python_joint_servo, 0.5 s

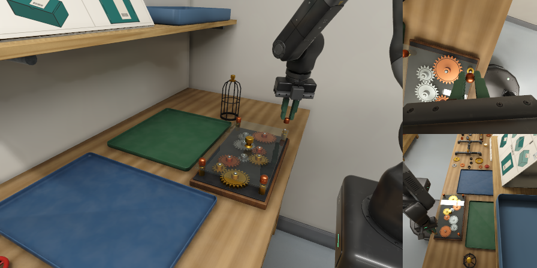R joints 40 36 105 -7 32 34, 345 -340 112, 5 -13 -99, -93 -38 0, 16. Torso joints 465. Camera 263 483 428, 38 -81 -45, -90 -44 4
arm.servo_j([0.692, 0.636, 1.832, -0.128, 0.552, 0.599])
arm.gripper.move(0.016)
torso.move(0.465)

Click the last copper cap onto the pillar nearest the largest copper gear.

arm.servo_j([0.692, 0.700, 1.846, -0.147, 0.476, 0.620])
arm.gripper.move(0.000)
